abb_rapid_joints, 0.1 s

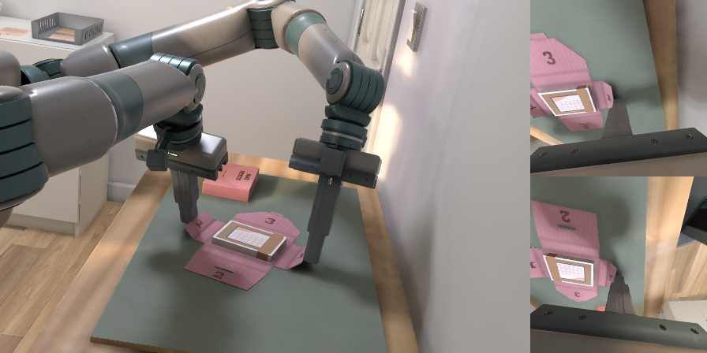R joints 108 -1 -88 105 -74 64 4, 396 235 32, -9 38 -92, -98 -22 1, 0. L joints -51 129 52 101 127 -62 139, 608 264 34, 10 -38 -92, 97 22 1, 0. Torso joints 490. Base. Camera 925 -502 486, -44 81 -38, 84 52 14
T_ROB_R: MoveAbsJ [107.5,-1.1,-87.6,104.6,-73.7,64.3,3.6], vmax, fine, tool0;
T_ROB_R: g_MoveTo 0.0;
T_ROB_L: MoveAbsJ [-50.6,129.0,52.5,101.5,127.1,-62.3,138.7], vmax, fine, tool0;
T_ROB_L: g_MoveTo 0.0;
Set_torso [490.2];
Set_base [0.0,0.0,0.0];

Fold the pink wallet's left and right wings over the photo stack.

T_ROB_R: MoveAbsJ [106.3,1.1,-86.7,105.8,-74.8,62.3,2.8], vmax, fine, tool0;
T_ROB_L: MoveAbsJ [-51.0,126.6,53.6,102.0,129.0,-61.7,136.6], vmax, fine, tool0;
T_ROB_L: g_MoveTo 0.2;
Set_base [0.0,-0.1,0.0];
